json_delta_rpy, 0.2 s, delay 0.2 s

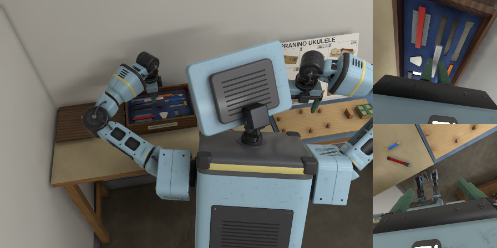R 322 -174 272, 0 0 -100, 0 -100 0, 110. L 489 392 114, 0 0 -100, 97 25 0, 13. Base. Camera -486 137 1183, 62 7 -79, 8 -100 -3

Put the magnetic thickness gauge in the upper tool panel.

{"left": {"position": {"x": -3.8, "y": 12.4, "z": -14.9}, "rotation": {"roll": 0.2, "pitch": -0.2, "yaw": -0.6}, "grip": 0.08}}
